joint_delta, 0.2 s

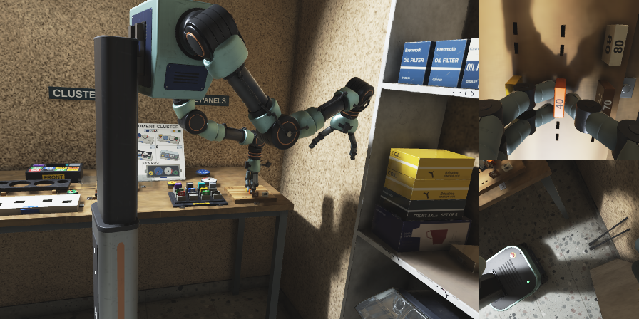R joints 38 -1 80 26 -110 43, 608 -131 317, 9 42 -90, 85 -50 -15, 126, tips 0 -75 146, 12 74 147, -12 74 147. L joints 23 3 57 2 -80 78, 532 265 43, 0 0 -100, -18 -98 0, 3, tips 0 11 145, 12 -10 146, -12 -9 146. Torso joints 945. Base. Camera -286 -1057 561, 48 85 -24, 88 -47 7

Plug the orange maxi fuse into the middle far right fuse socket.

R500500501500500500500 L493501533501475501497t500461470i500530481m500531481
